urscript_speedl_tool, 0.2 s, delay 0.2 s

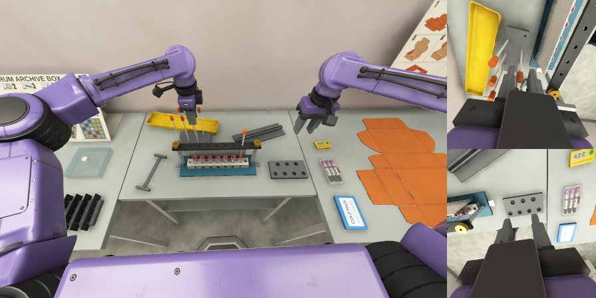R 276 428 370, 0 100 0, 100 0 5, 37. L -116 445 437, 0 100 0, 2 0 -100, 25. Base. Head -3 56. Camera 649, 0 83 56, 100 0 0

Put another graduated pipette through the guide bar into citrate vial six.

speedl(in_tool([0.000, 0.000, 0.000, 0.00, 0.00, 0.00]), a=5) # right
rq_move(155) # right
speedl(in_tool([0.001, 0.002, 0.000, 0.00, 0.00, 0.00]), a=5) # left
rq_move(234) # left
set_base([0.000, 0.000, 0.00])
set_head([0.00, 0.00])
